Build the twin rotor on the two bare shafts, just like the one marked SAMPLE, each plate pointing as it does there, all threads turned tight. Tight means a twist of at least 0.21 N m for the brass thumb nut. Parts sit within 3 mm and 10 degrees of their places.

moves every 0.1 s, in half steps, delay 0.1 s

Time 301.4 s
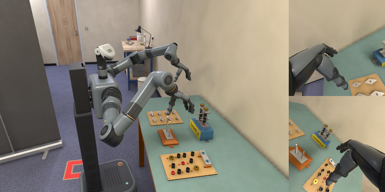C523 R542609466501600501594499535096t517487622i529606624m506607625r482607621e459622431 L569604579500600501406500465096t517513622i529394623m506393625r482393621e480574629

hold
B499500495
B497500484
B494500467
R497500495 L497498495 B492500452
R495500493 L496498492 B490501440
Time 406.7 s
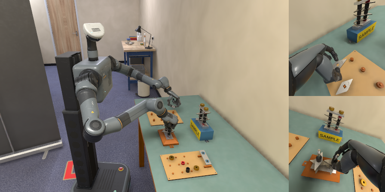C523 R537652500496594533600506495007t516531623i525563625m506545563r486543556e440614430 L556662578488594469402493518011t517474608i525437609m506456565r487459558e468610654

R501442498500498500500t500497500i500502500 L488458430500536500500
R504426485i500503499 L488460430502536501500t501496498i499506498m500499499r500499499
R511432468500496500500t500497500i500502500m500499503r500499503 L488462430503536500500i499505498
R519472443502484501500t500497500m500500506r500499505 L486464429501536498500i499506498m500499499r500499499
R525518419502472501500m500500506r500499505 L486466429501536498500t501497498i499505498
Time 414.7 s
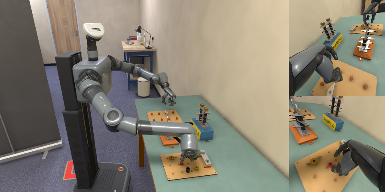C523 R552666444474594522579507561017t516523624i526569625m506544575r487540567e462606438 L542652565481595474411495546015t518475607i526432609m506456575r487460567e467605657

L504538568499464502500e457498527
L504542568500464503500
L503546565499464502500
L503546557499464502500
L501546540499470502500
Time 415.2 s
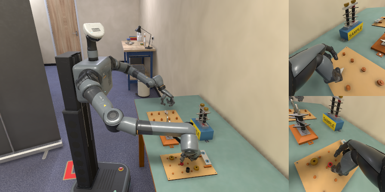C523 R552667444474594522579507561017t516523624i526569625m506544575r487540567e462606438 L543663583490594468401494513015t518475607i526432609m506456575r487460567e455607662

L501540521500478500500
L499522507500488500500
hold
hold
R495518503 L498516496502502501500t500501500i500499499
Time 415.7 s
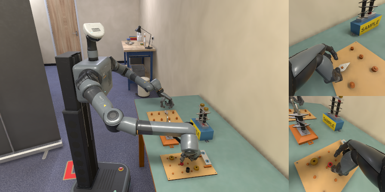C523 R552667444474594522579507561017t516523624i526569625m506544575r487540567e462606438 L543670587494594466400493499015t518475607i526432609m506456575r487460567e452611662

R491538508500502500500 L496532492502504501500t499503500i500498499
R491542508 L496536489i500498500
R492534506 L498532490t500502500
R495518503 L498518493
hold
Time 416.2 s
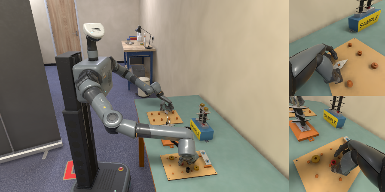C523 R550675446474594523579507560017t516523624i526569625m506544575r487540567e461610439 L543677585492594467400492501019t517478607i526430609m506456575r487460567e453616659

hold
hold
R499502502t501505499i500498500 L501500498t500498501i500503500
R499504502t501507499i500496500 L501502498t500495501i500505500
Rt500506500 L500502500500500497500i500505500
Ri500496500 Lt500496500i500505500
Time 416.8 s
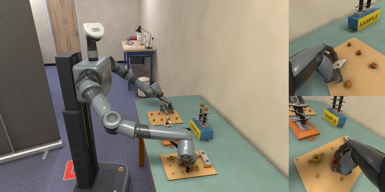C523 R550676446474594523579507560011t517528623i525567625m506544575r487540567e461610439 L543678585493594467400493501014t517475608i526433609m506456575r487460567e452616659

Rt500502500i500496500 L500500500500500500500i500505500
Rt500504500i500496500 L500500500t500503499i500501499
Rt500504500i500496500 Lt500499498i500503498m500500499r500500499
R500498500t500499500i500499500 Lm500500497r500500498
R500484500498498499500t501505498i500495498m500500499r500500499 Lt500496499i499504499r500500497
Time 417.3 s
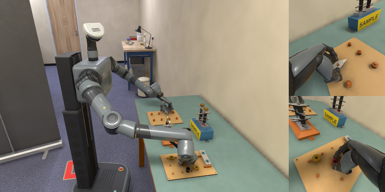C523 R550675446474594523579507560006t517531624i525563625m506544575r487540567e461610439 L543678585493594467400493501012t517475607i525437608m506456574r487460566e452616659

R500468500t501511496i499489496m500500497r500500497 Lt500496499i499505498m500500497r500500497
R500454500500500500500t502516495i499486495 L500492500m500500497r500500497
R500448500m500500497r500500497 L500486500m500500497r500500497
R500464500m500500497r500500497 L500476500m500500497r500500497
Rt499492503i500508503m500500503r500500503 L500468500m500500497r500500497
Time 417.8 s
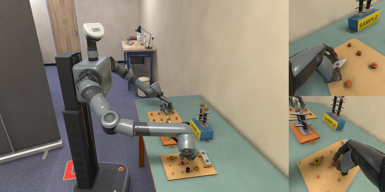C523 R550665446475594522579507561000t518541620i524552621m506544572r487540563e458607436 L543676585493594467400493501011t517474608i525436609m506456569r487460561e452615659

Rt499495503i500505503 L500460500
Rt499497503 L500460500m500500497r500499498
Rt500502501i500499501 L498474499
Rt500504500i500497500
Rt500505500i499496500 Lm500499499r500499499
